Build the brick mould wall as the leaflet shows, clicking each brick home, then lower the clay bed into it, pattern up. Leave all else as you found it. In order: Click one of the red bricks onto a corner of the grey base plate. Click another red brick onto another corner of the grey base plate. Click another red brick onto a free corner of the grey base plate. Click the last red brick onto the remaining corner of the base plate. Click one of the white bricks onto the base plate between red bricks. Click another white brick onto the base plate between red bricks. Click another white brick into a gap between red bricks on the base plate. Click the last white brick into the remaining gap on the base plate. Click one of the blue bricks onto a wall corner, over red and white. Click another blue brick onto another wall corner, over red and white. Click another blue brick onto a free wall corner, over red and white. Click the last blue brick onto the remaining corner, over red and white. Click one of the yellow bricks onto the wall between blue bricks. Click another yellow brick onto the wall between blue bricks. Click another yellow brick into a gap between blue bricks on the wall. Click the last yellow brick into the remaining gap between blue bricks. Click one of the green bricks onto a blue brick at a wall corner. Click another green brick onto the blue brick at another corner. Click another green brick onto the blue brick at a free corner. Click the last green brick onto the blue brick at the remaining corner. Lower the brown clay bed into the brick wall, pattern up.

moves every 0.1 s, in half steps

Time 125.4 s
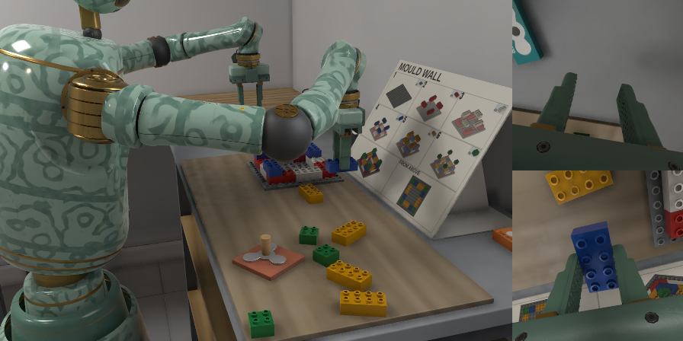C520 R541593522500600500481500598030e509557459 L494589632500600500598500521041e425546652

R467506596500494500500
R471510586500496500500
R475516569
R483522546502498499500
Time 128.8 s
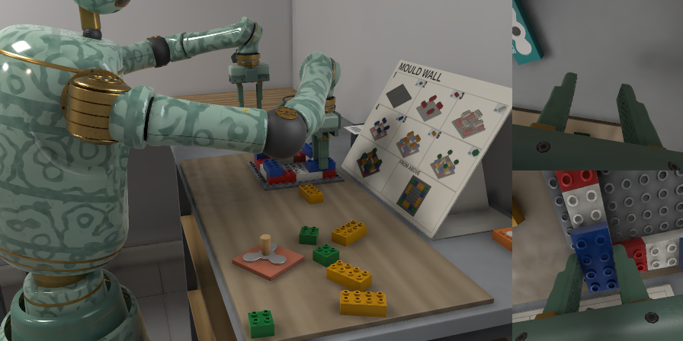C520 R533601543501600501477500597030e508562476 L494588632500600500598500521041e425546652

R498504501501500502511
hold
hold
hold
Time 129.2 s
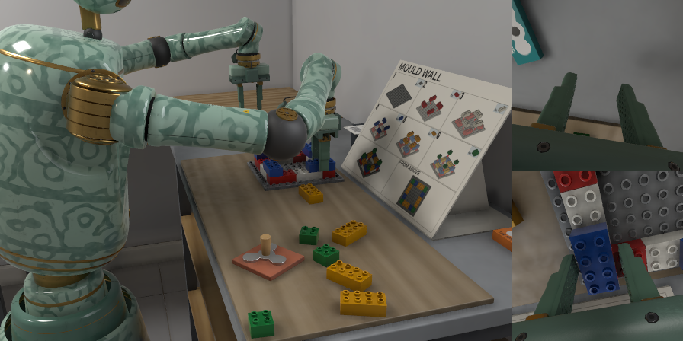C520 R533602544501600501477499597041e508563476 L494589632500600500598500521041e425546652

R498494499
R498480499
R499464498500502500500
R498464494500510500500
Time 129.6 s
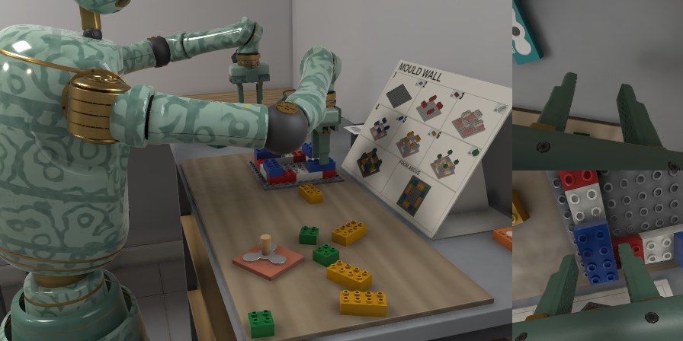C520 R533597543501600501479499598041e508560476 L494588632500600500598500521041e425546652

R495476489500518500500
R493484483500526500500
R492488477500534500500
R490490472500536500500
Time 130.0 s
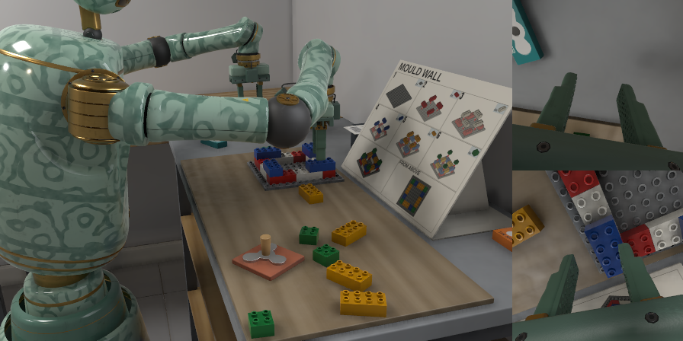C520 R532594539501600501499499600041e509556472 L494589632500600500598500521041e425546652

R489494468498536501500
R489496468498536501500
R489496468500536500500
R487498468501534502500
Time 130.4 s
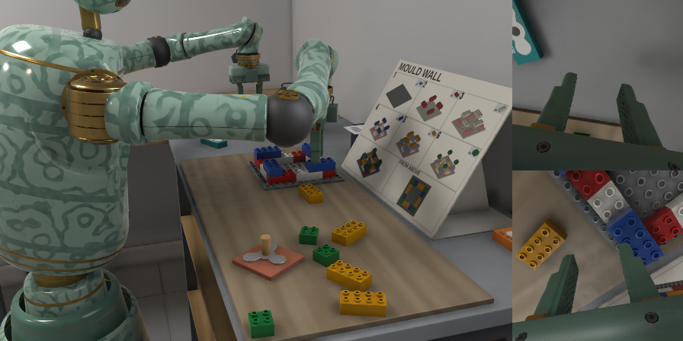C520 R530593532501600500526500597041e510553464 L494589632500600500598500521041e425546652

R489498468501534502500
R489498468500536500500
R489500468500536500500
R488502470500536500500
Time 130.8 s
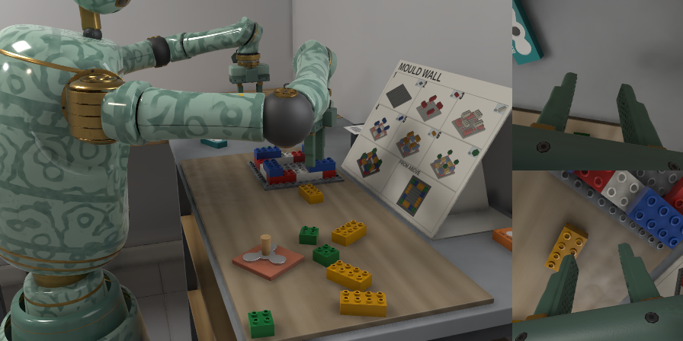C520 R528594526501600500550499587041e509550456 L494589632500600500598500521041e425546652

R490502470500536500500
R490502472500536500500
R491504473499534502500
R492504477499534502500
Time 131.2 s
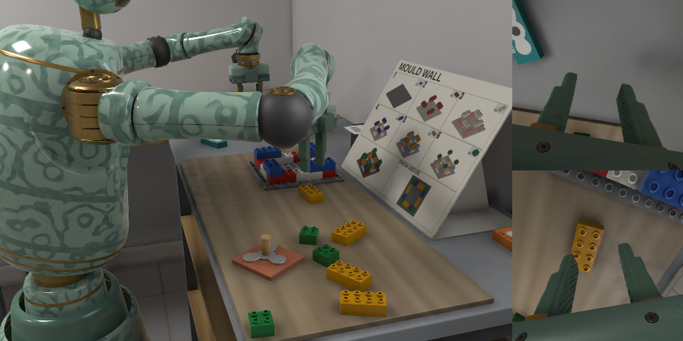C520 R526595520500600500571500570041e508549450 L494589632500600500598500521041e425546652

R492506479500536500500
R493508483500536500500
R494510485500534500500
R495510489500534500500
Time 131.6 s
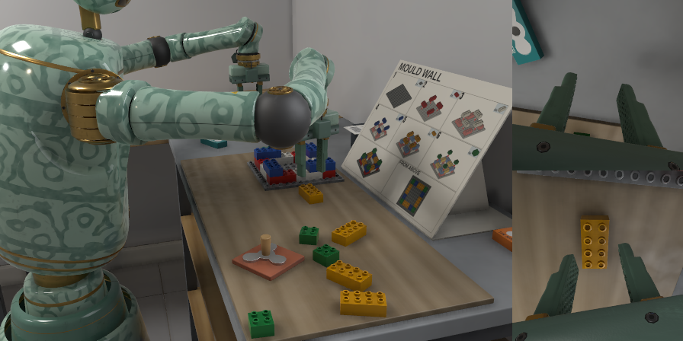C520 R525597516500600500587500549041e506548446 L494589632500600500598500521041e425546652

R496510493500534500500
R499508496500530500500
R499506498500524500500
R499504498500512500500
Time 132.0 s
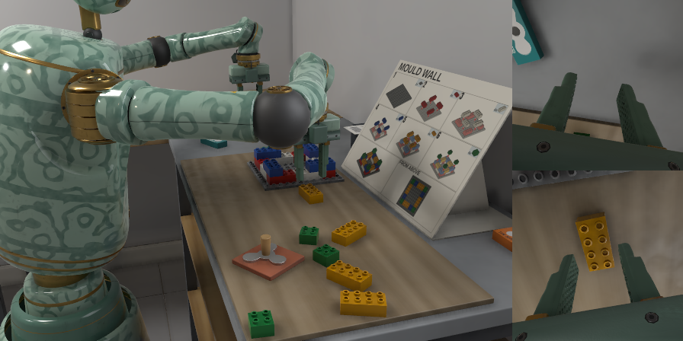C520 R525598516500600500595500531041e506547445 L494589632500600500598500521041e425546652

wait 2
R498498501
R498500501
R498516501
R496532501e500528500
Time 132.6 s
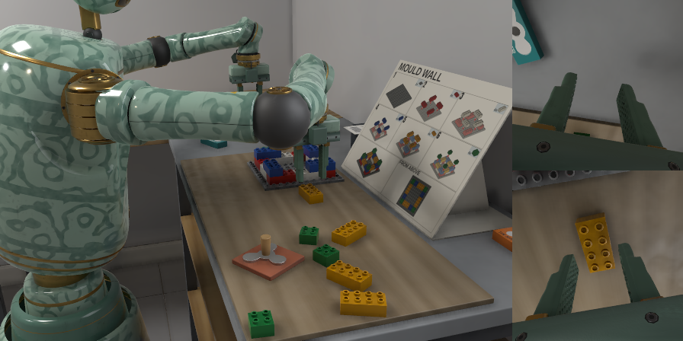C520 R525600516500600500595500531041e506548445 L494588632500600500598500521041e425546652

R498538499
R499532498
R499522498
R498516501
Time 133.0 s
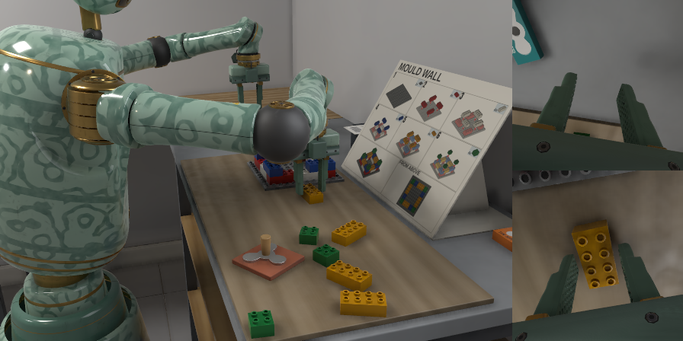C520 R525607516500600500595500531041e506553445 L494588632500600500598500521041e425546652

R498508501
hold
hold
R499498498500500500460
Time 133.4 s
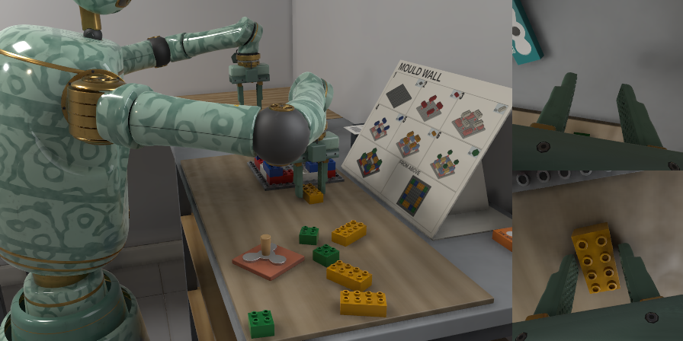C520 R525608516500600500595500531041e506554445 L494589632500600500598500521041e425546652

hold
hold
hold
R498496501
R499480502
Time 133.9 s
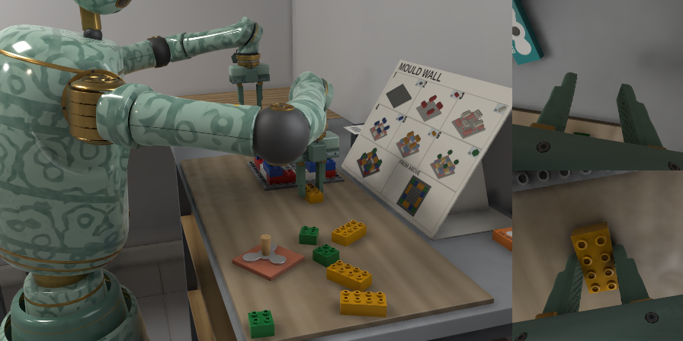C520 R525608516500600500595500531030e506554445 L494589632500600500598500521041e425546652

R500458506500502500500
R504436522
R509426541500502500500
R516436566500504500500
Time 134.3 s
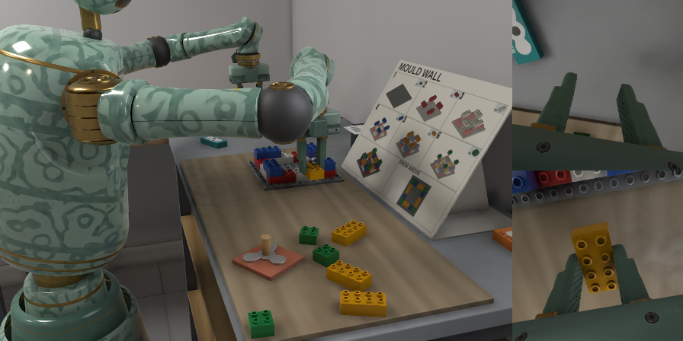C520 R526594522500600500596500529030e507547449 L494588632500600500598500521041e425546652

R524454589500506500500
R527478602501506498500
R526492607501506498500
R524504599501506498500
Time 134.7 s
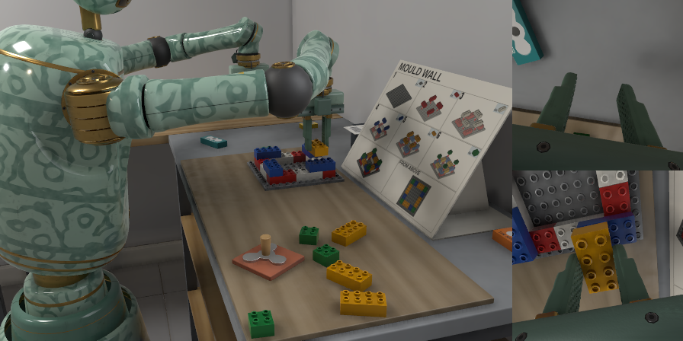C520 R531590543499600500597501525030e510542471 L494589632500600500598500521041e425546652

R522510589
R516518566501502498500
R509522543501502498500
R505516519
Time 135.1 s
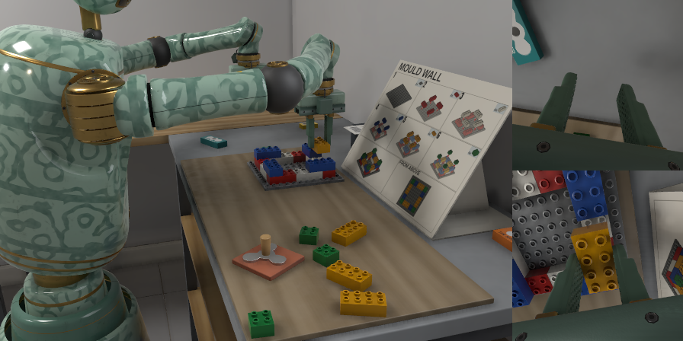C520 R534594556500600500597500523030e508544487 L494589632500600500598500521041e425546652

hold
hold
hold
hold
R501506498494500500500
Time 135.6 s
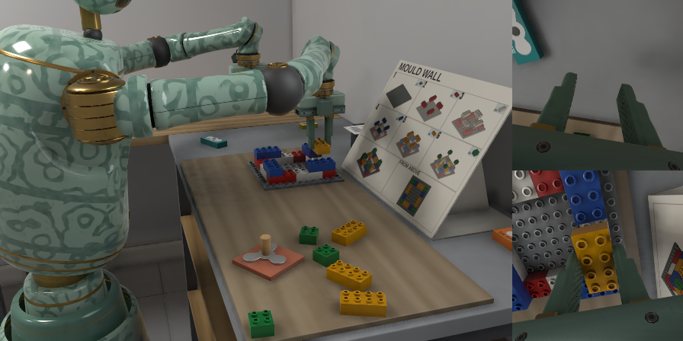C520 R534594556501600500597499523030e508545488 L494589632500600500598500521041e425546652

R501512496485500498500
R499512498
R498508501
R498504501
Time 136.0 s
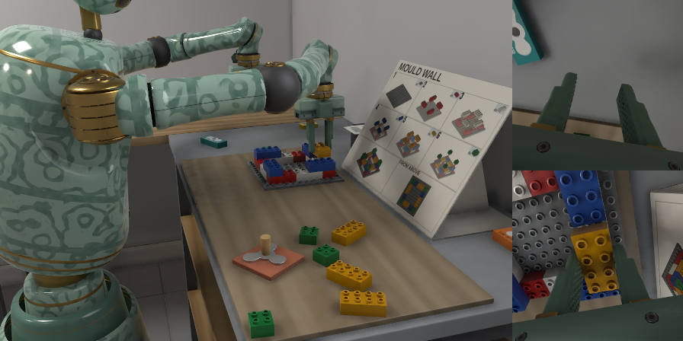C520 R534597556502600494597500523030e507545491 L494589632500600500598500521041e425546652

R499502502502500499500
R499506502507500502500
R498510501511500503500
R498514499511500501500
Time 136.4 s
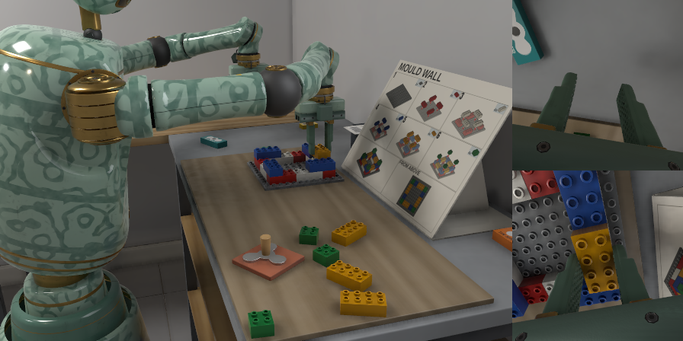C520 R534598556500600498597500523030e507547490 L494589632500600500598500521041e425546652

R498516499504500501500
R498510499
R500504500
R502502499
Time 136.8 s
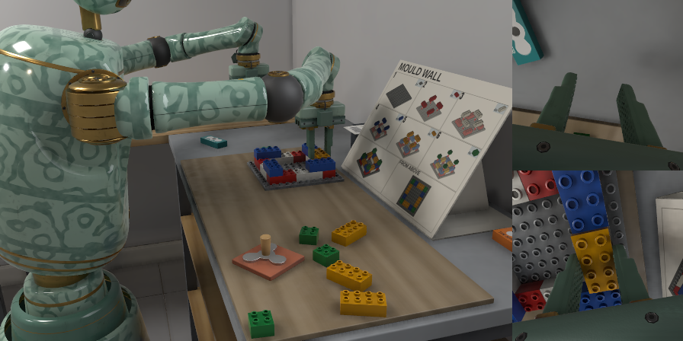C520 R534601556500600500597500523030e508549488 L494589632500600500598500521041e425546652

hold
R500502500
hold
R498506499
R498512499
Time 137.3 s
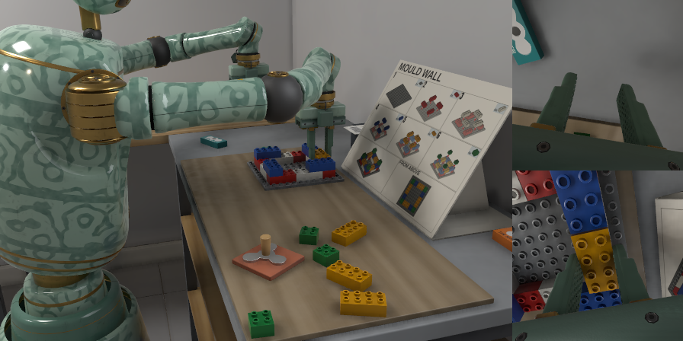C520 R534601556500600500597500523030e507549488 L494588632500600500598500521041e425546652

R498520499
R498528499
R498530499
R498522499
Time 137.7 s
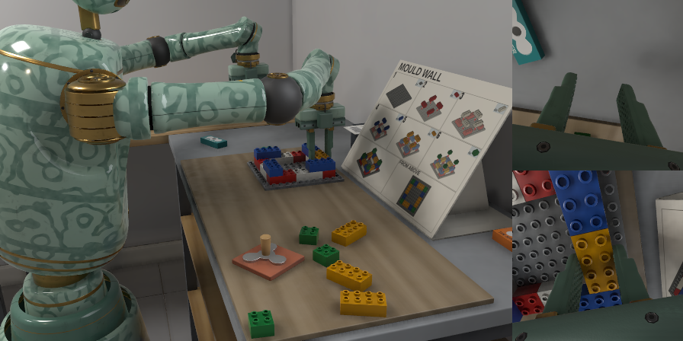C520 R534602556501600500597499523030e507550488 L493588632500600500598500521041e425546652

R498514499
R498506499
R498504499
hold
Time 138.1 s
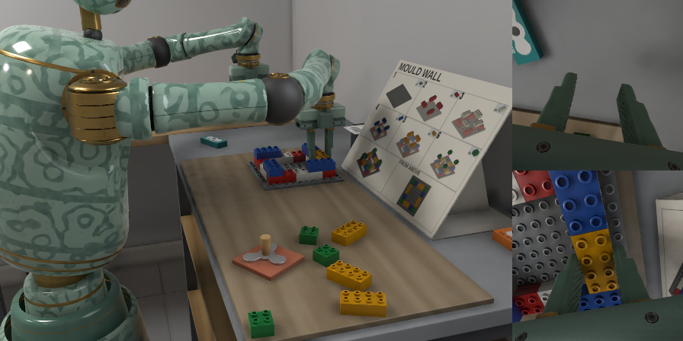C520 R534602556500600500597500523030e508549488 L494589632500600500598500521041e425546652

hold
hold
R498502499500500500511
hold
hold
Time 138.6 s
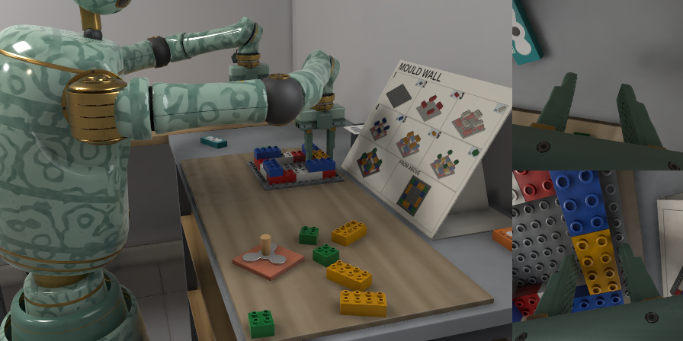C520 R534602556500600500597500523041e508550488 L494589632500600500598500521041e425546652

hold
R500496500
R500480500
R499460496500502500500
R498452469500510500500
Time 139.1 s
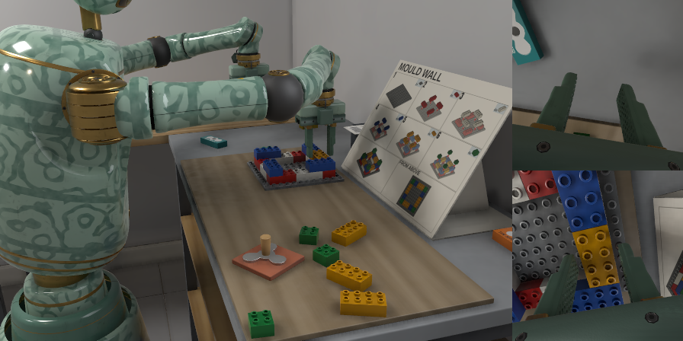C520 R534598556500600500597500523041e508547488 L494589632500600500598500521041e425546652

R500456438500518500500
R501468411500526500500
R501480396501532502500
R500492390499534502500
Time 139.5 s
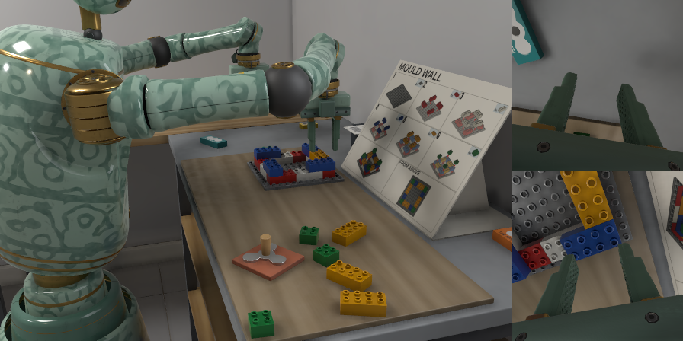C520 R535591539501600501600499506041e510542470 L494589632500600500598500521041e425546652

R499496388499534502500
R499498388499534502500
R501498388500534500500
R501500388500534500500
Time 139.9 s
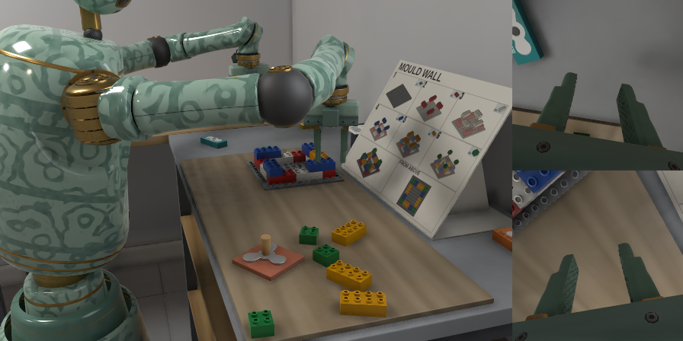C520 R536591516501600500598500481041e507541449 L494589632500600500598500521041e425546652

R499502388498534501500
R499502388499534502500
R500500390501534502500
R500504390500534500500
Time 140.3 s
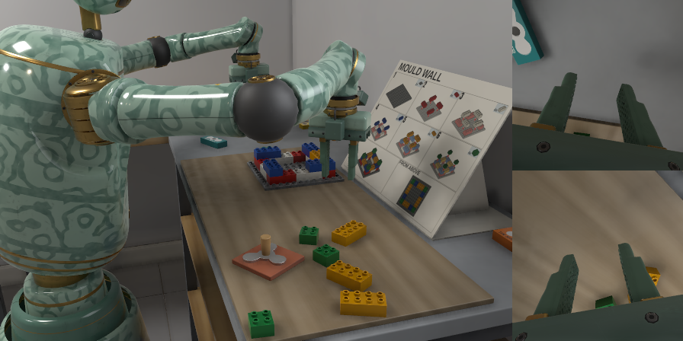C520 R537591493500600501590500457041e499541430 L494589632500600500598500521041e425546652

R500510392498534501500
R501518401498534501500
R500524413498532501500
R499528440498528501500
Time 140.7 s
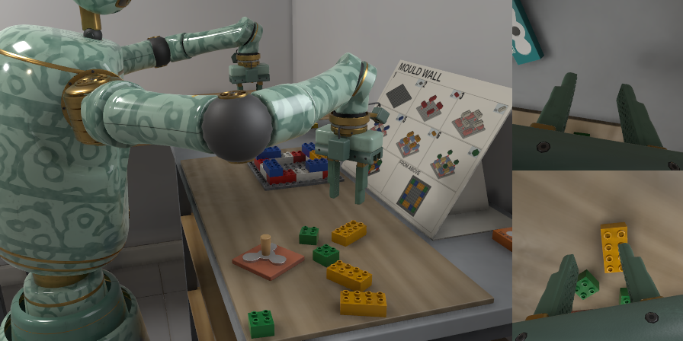C520 R538595472500600500577500436041e490543416 L494589632500600500598500521041e425546652

R499528465498522501500
R500520485500512500500
hold
hold
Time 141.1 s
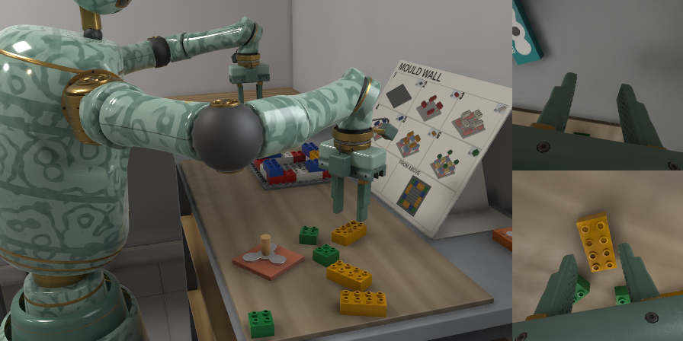C520 R538599467500600500570500429041e487545414 L494589632500600500598500521041e425546652

hold
R500516500
R499532498
R499538498
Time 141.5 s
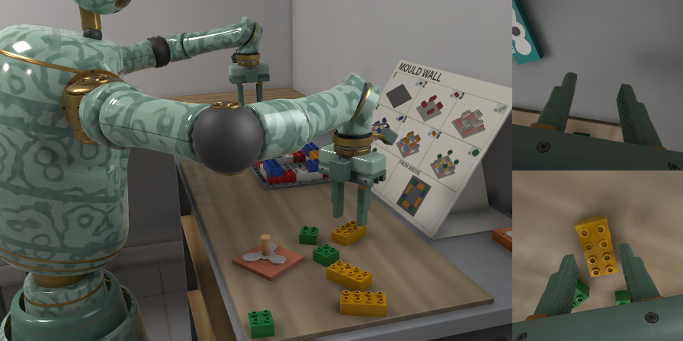C520 R538602467500600500570500429041e488546414 L494589632500600500598500521041e425546652

R500532500
R500524500
R499514498
R498506499
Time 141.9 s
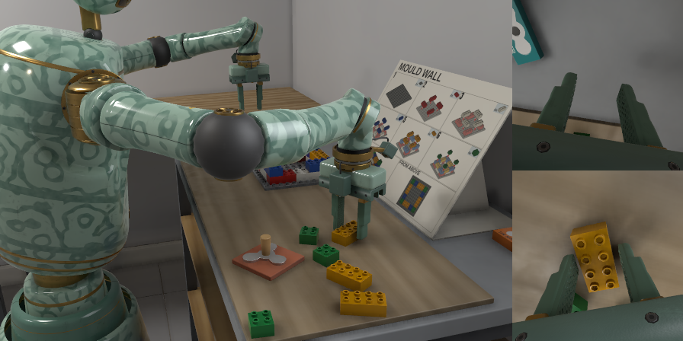C520 R538608467500600500570500429041e488548414 L494589632500600500598500521041e425546652

hold
hold
hold
R500500500500500500460
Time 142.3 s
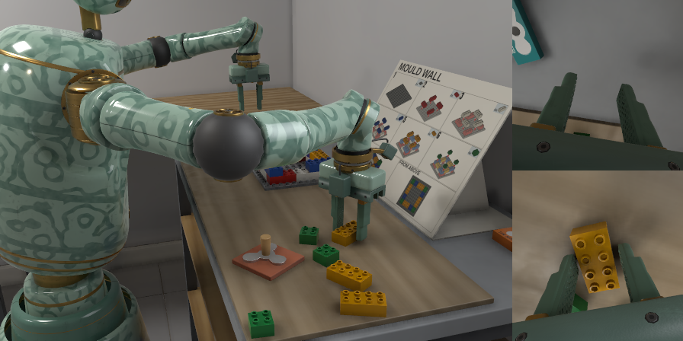C520 R538608467500600500570500429039e488548414 L494589632500600500598500521041e425546652

hold
hold
hold
R498488501
R497470503
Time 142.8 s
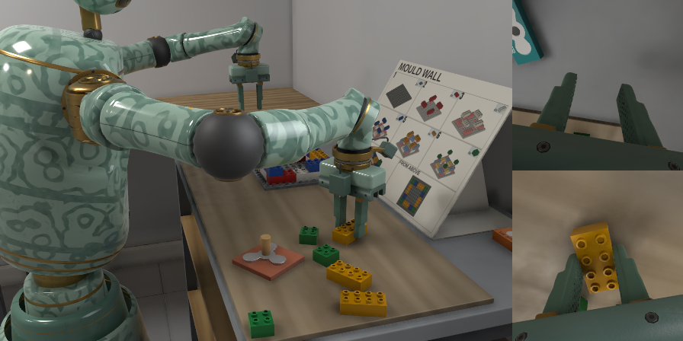C520 R538607467500600500570500429030e488548414 L494589632500600500598500521041e425546652

R496450516500504500500
R492434533500508500500
R486434556500512500500
R477444578500514500500
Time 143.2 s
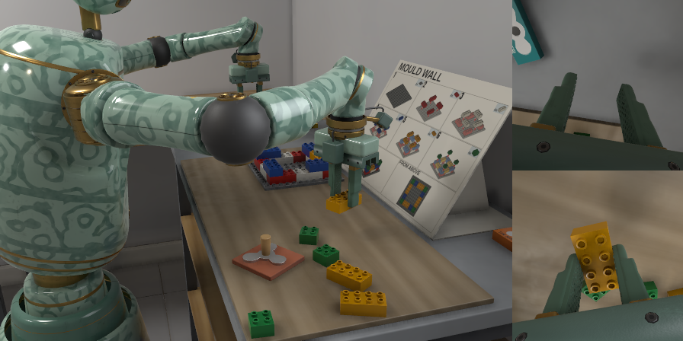C520 R536594476500600500565500424030e490543417 L494588632500600500598500521041e425546652

R473462594500518500500
R473478602500522500500e541468560
R472490607501526502500
R472494605500528500500
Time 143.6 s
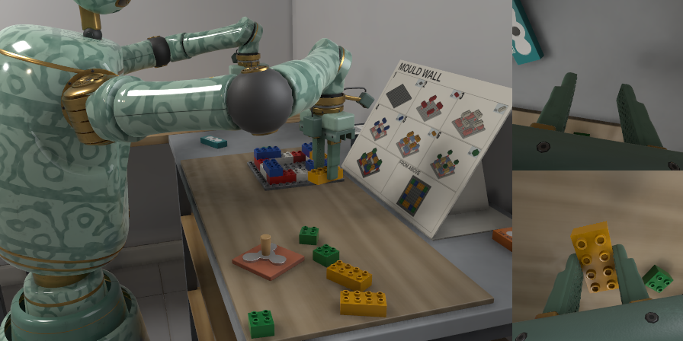C520 R530590498500600499552499414030e498537429 L494589632500600500598500521041e425546652

R472498605502530499500
R474498604502528499500
R474500604502526499500
R472502605502522499500
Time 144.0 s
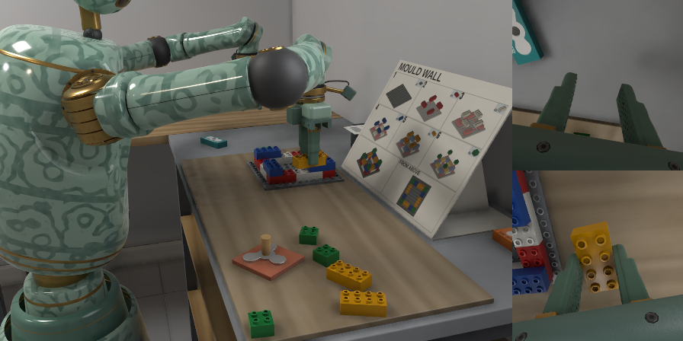C520 R523590520500600499533499406030e505533447 L494589632500600500598500521041e425546652

R473506600502518499500
R475510593502514499500
R480516574502510499500
R487520551502506499500
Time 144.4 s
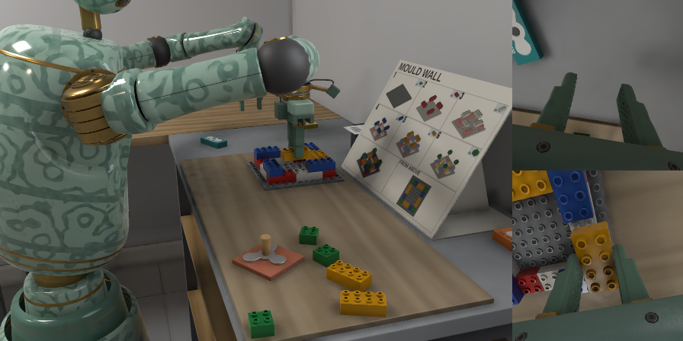C520 R518593538500600500524500403030e508531464 L494589632500600500598500521041e425546652

R493518527502504499500
hold
hold
hold
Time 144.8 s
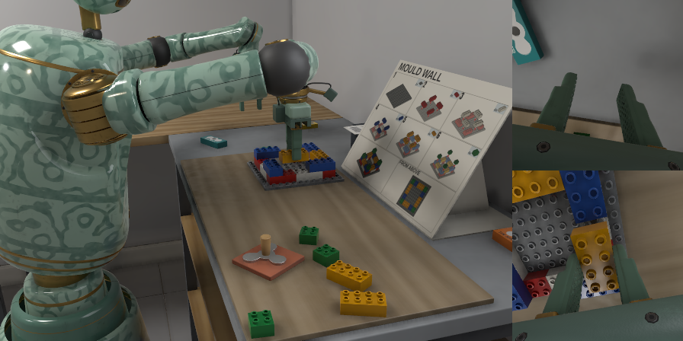C520 R518595540500600500523500403030e508532467 L494589632500600500598500521041e425546652

hold
R499506498498500509500
R499512496496500516500
R499512498
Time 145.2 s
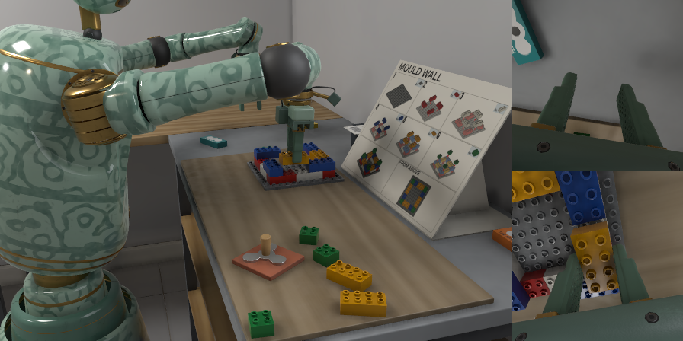C520 R518596540493600498523500403030e509534468 L494589632500600500598500521041e425546652

R500508500
R500504500
R502502499501500498500
R502506499502500491500
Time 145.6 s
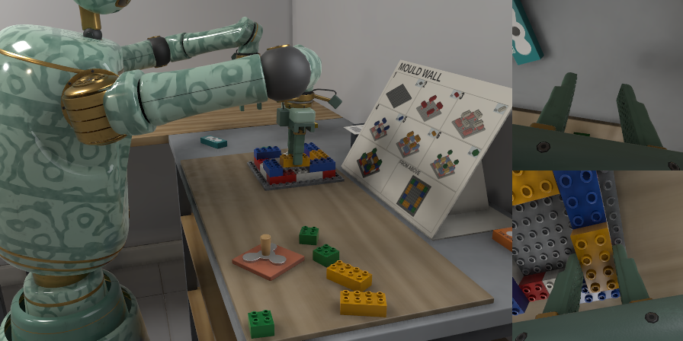C520 R518598540494600499523500403030e509535469 L494589632500600500598500521041e425546652

R500510500503500487500
R498514501
R498514501
R500510500
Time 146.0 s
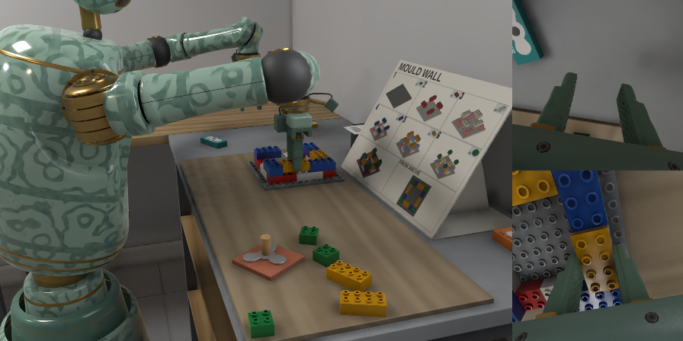C520 R518601540499600500523500403030e509536468 L494589632500600500598500521041e425546652

R499504498
R499502498
R499502496
R499502498
hold
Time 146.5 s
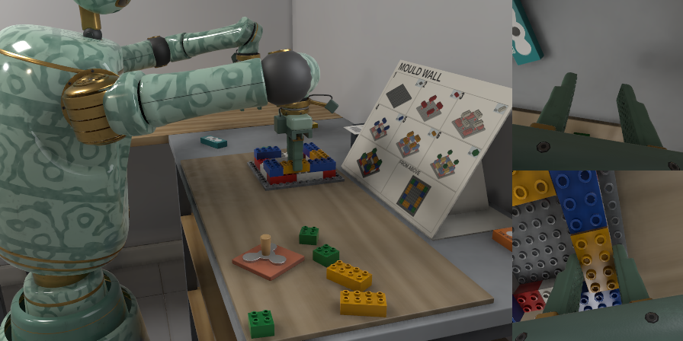C520 R518601540499600500523500403030e509536467 L494589632500600500598500521041e425546652

R500508500
R500514500
R500522500
R499528498
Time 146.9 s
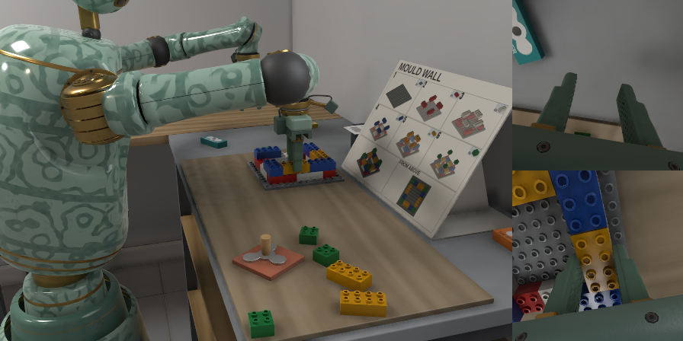C520 R518602540500600500523500403030e509537468 L493588632500600500598500521041e425546652

R499528498
hold
R499514498
R499506498
R499504498
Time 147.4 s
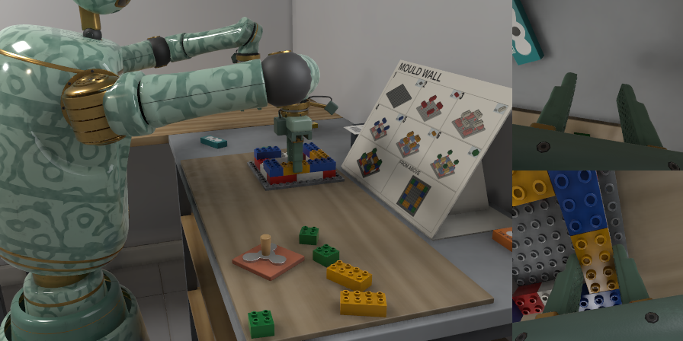C520 R518602540500600500523500403030e509537468 L494589632500600500598500521041e425546652

hold
hold
hold
R500504500500500500511
hold
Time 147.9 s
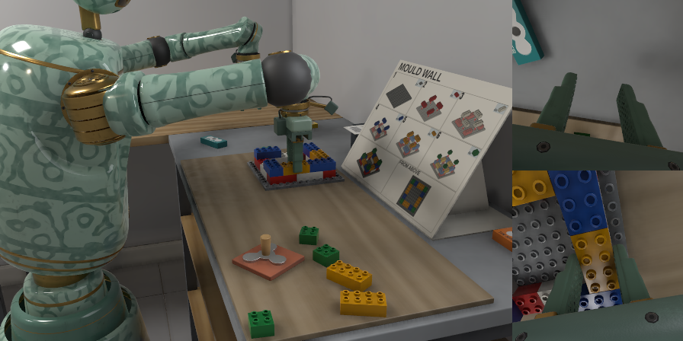C520 R518602540500600500523500403042e509537468 L494588632500600500598500521041e425546652

hold
R498498499
R498494499
R498478501
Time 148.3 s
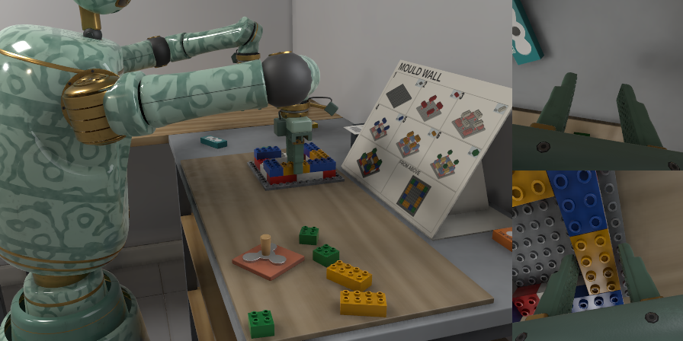C520 R518602540500600500523500403041e509537467 L494588632500600500598500521041e425546652

R499462496
R501454471500502500500
R505454441500506500500
R508466413500510500500
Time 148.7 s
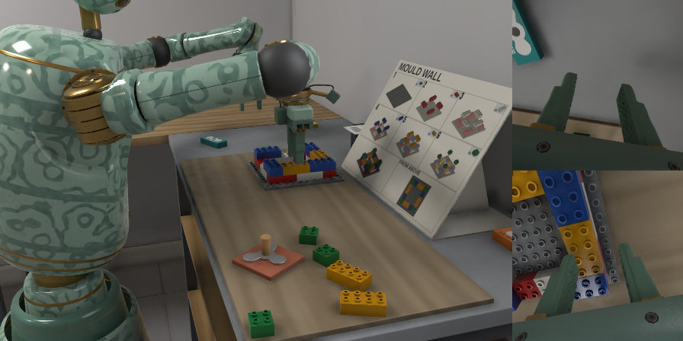C520 R519594534500600500522500402041e508532461 L494589632500600500598500521041e425546652

R508482398501514502500
R511492394499520502500
R511496392498526501500
R509498392498530501500
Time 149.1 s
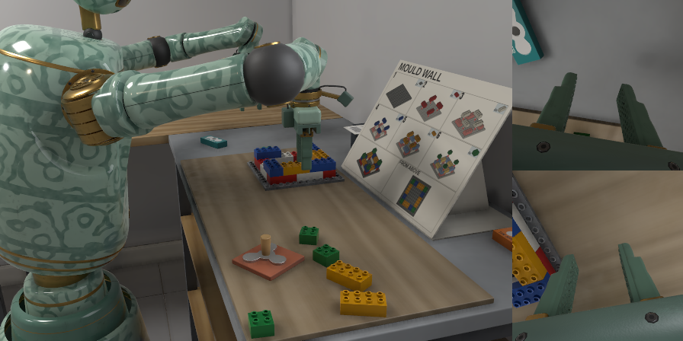C520 R522591512500600501508501400041e503531441 L494589632500600500598500521041e425546652

R509500392498534501500
R511500392498536501500
R510500390500536500500
R511500392500536500500
